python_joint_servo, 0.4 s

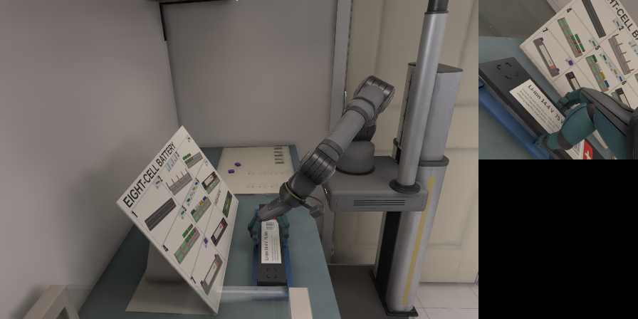R joints -87 48 -36 75 -11 48 70, 374 456 902, 0 -3 -100, 100 2 0, 53, tips 14 7 105, 18 72 105, 4 73 105. Torso joints 511. Base. Camera 373 1068 1389, 10 -91 -41, -100 -8 -6
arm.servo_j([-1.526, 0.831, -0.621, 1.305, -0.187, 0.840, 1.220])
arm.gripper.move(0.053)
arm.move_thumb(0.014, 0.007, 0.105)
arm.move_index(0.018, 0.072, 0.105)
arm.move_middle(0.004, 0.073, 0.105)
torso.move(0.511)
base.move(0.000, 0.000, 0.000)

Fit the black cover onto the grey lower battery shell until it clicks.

arm.servo_j([-1.525, 0.840, -0.620, 1.306, -0.187, 0.832, 1.225])
arm.gripper.move(0.038)
arm.move_thumb(0.016, 0.046, 0.094)
arm.move_index(0.017, 0.047, 0.101)
arm.move_middle(0.004, 0.059, 0.103)
